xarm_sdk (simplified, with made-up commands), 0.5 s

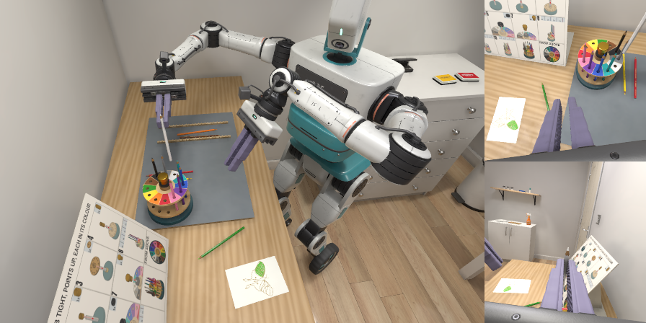R 602 -162 1160, 50 86 -10, 87 -50 0, 7. L 506 27 1086, 55 -10 -83, -17 -99 0, 13. Base. Camera 824 457 1640, -45 -54 -71, -78 62 2
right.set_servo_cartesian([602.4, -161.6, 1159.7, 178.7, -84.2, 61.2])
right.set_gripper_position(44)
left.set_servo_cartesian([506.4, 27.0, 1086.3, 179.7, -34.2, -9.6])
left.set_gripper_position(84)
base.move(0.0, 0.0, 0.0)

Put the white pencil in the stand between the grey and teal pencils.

right.set_servo_cartesian([602.6, -160.5, 1115.2, 177.4, -84.1, 62.5])
right.set_gripper_position(0)
left.set_servo_cartesian([506.4, 27.0, 1086.3, 179.7, -34.2, -9.5])
